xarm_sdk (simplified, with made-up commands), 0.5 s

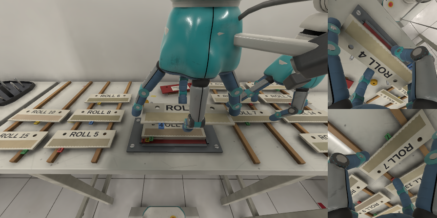R 369 -258 47, -1 0 -100, 100 1 -1, 56, tips 0 -35 123, 93 0 111, 0 35 123, -93 0 111. L 287 -35 109, 0 -1 -100, -100 0 0, 42, tips 0 27 123, 79 0 120, 0 -28 123, -79 0 120. Base. Head 0 43. Camera 159 0 234, 73 0 -68, 0 -100 0
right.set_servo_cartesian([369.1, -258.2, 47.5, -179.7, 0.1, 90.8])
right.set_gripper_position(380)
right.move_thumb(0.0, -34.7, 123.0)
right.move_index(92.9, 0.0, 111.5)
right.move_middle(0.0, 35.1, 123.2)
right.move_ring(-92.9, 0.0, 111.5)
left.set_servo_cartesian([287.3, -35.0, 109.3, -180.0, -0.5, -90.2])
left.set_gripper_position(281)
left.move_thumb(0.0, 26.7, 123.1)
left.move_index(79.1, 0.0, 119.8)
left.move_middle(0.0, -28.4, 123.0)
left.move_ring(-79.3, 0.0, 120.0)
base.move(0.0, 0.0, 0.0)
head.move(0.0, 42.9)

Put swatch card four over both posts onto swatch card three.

right.set_servo_cartesian([369.1, -258.3, 47.4, -179.7, 0.1, 90.8])
right.set_gripper_position(382)
right.move_thumb(0.0, -34.9, 123.0)
right.move_index(97.0, 0.0, 107.5)
right.move_middle(0.0, 34.6, 123.1)
right.move_ring(-97.0, 0.0, 107.5)
left.set_servo_cartesian([315.4, -22.3, 105.8, -180.4, -1.3, -90.8])
left.set_gripper_position(183)
left.move_thumb(0.0, 20.0, 121.1)
left.move_middle(0.0, -18.8, 120.3)
left.move_ring(-79.9, 0.0, 119.7)
base.move(0.2, 0.0, 0.0)
